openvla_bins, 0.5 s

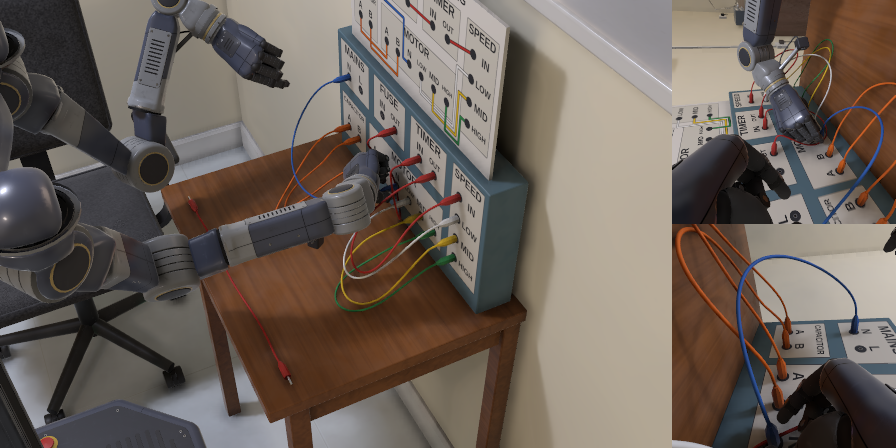R 91 -68 1587, 64 15 75, -43 -75 51, 11, tips 15 28 125, 15 66 126, 6 43 74, -10 40 67, -21 39 60. L -105 -271 1584, 72 23 66, -42 -61 67, 12, tips 15 -28 125, 15 -66 125, 6 -44 74, -10 -40 66, -21 -39 60. Base. Camera 1120, -3 -73 -69

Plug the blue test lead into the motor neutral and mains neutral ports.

130 129 131 128 128 128 11 128 132 128 129 123 128 128 128 128 128 128 128 128 128 128 128 128 128 128 128 128 31 128 128 128 128 128 128 128 128 128 128 128 128 128 128 128 128 128 128
